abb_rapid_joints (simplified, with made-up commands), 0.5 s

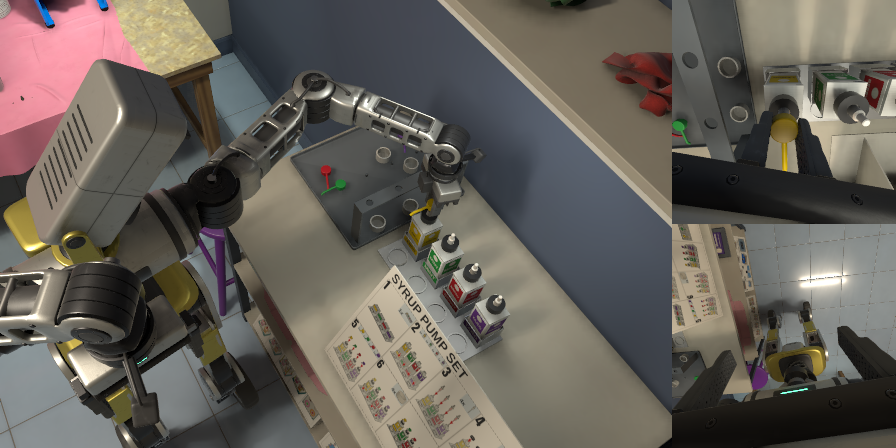R joints 161 4 -124 64 -19 107 -131, 340 -26 586, 0 0 -100, 0 -100 0, 110. L joints 89 111 -91 85 90 -88 38, 209 654 196, 0 1 -100, 91 -42 0, 25. Torso joints 481. Base. Camera 642 -20 1302, -40 36 -84, 62 78 4
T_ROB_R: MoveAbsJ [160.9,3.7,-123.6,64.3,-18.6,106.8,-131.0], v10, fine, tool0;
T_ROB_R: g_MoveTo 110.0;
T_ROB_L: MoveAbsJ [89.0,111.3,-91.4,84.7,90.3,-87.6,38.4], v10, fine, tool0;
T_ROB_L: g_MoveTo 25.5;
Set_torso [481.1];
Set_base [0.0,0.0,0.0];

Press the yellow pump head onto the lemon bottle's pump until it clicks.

T_ROB_R: MoveAbsJ [160.9,3.7,-123.6,64.3,-18.6,106.9,-131.0], v10, fine, tool0;
T_ROB_L: MoveAbsJ [88.8,111.3,-91.1,84.8,90.4,-87.9,38.4], v10, fine, tool0;
T_ROB_L: g_MoveTo 41.5;
